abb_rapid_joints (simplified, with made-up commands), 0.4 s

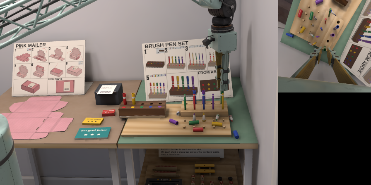R joints 44 70 52 0 58 -153, 782 -733 910, 0 0 -100, 95 32 0, 24. Torso joints 252. Base. Camera -761 -641 1519, 91 16 -38, 14 -99 -9
MoveAbsJ [44.2,70.2,51.6,0.0,58.1,-153.2], v10, fine, tool0;
g_MoveTo 24.3;
Set_torso [252.0];
Set_base [0.0,0.0,0.0];

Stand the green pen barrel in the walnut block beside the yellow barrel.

MoveAbsJ [44.2,71.8,51.4,0.0,56.7,-153.1], v80, fine, tool0;
Set_base [-0.1,0.0,0.0];
